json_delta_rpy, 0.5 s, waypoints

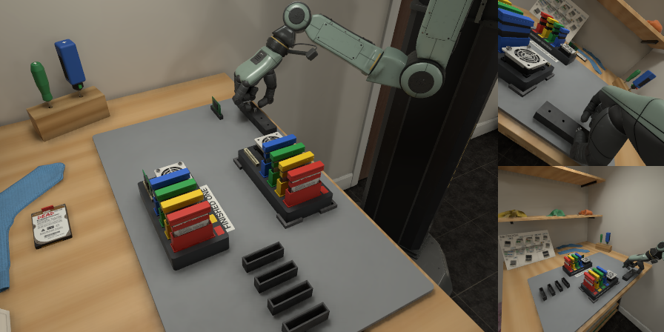R 309 -358 44, 5 -2 -100, 92 -39 6, 9, tips 22 36 129, 23 77 130, 8 52 89, -13 49 79. Base. Camera 1049 238 649, -58 -48 -65, -64 77 0

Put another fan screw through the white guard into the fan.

{"arm": {"position": {"x": -0.8, "y": 0.5, "z": -6.9}, "rotation": {"roll": -0.3, "pitch": 0.2, "yaw": 0.0}, "thumb": {"thumb_x": -0.2, "thumb_y": -0.3, "thumb_z": 0.1}, "index": {"index_x": 0.2, "index_y": 0.6, "index_z": 0.0}, "middle": {"middle_x": 0.0, "middle_y": 0.1, "middle_z": 0.2}, "ring": {"ring_x": 0.0, "ring_y": 0.0, "ring_z": 0.1}}, "base": {"forward": 0.2, "left": 0.0, "turn_left": 0.0}}
